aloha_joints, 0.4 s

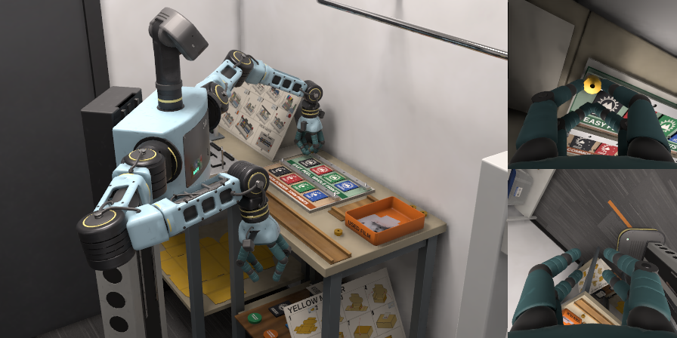R joints 89 88 -78 137 90 -91 -131, 364 -297 191, 17 0 -98, -98 0 -17, 30, tips 19 -23 131, 19 23 131, -19 23 131, -19 -23 131. L joints 32 97 -64 66 -69 64 -56, 290 688 29, -1 -1 -100, 93 -38 0, 18, tips 19 17 131, 19 -17 130, -19 -5 127, -19 6 127. Torso joints 734. Base. Camera 636 -1456 1018, -22 87 -44, 97 24 -2
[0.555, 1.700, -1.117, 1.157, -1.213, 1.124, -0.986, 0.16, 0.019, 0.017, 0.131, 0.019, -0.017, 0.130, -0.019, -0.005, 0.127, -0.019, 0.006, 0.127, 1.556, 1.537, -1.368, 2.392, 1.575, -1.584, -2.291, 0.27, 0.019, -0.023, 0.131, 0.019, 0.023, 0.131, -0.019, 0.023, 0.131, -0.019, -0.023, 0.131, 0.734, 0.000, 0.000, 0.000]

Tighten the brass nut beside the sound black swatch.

[0.572, 1.622, -1.060, 1.022, -1.312, 1.263, -2.088, 0.02, 0.019, 0.000, 0.125, 0.019, 0.007, 0.120, -0.019, 0.007, 0.120, -0.019, -0.005, 0.120, 1.556, 1.540, -1.368, 2.393, 1.577, -1.583, -2.293, 0.27, 0.019, -0.023, 0.131, 0.019, 0.024, 0.131, -0.019, 0.023, 0.131, -0.019, -0.023, 0.131, 0.734, 0.000, 0.000, 0.000]
